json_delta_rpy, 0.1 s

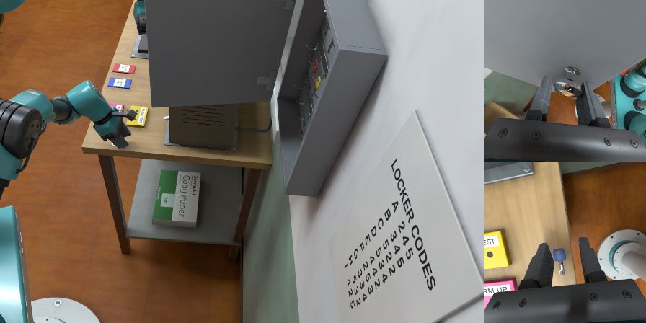R 514 323 54, 42 -22 -88, -41 -91 3, 38. L 612 129 524, 1 -84 -54, -100 -1 0, 36. Camera 400 -579 1048, 35 53 -77, 90 -41 13

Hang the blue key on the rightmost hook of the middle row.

{"right": {"position": {"x": -0.1, "y": 4.4, "z": -3.6}, "rotation": {"roll": 1.0, "pitch": 1.2, "yaw": 0.0}}, "left": {"position": {"x": 0.5, "y": 0.7, "z": 0.5}, "rotation": {"roll": 0.1, "pitch": 0.0, "yaw": -0.4}, "grip": 0.00}}
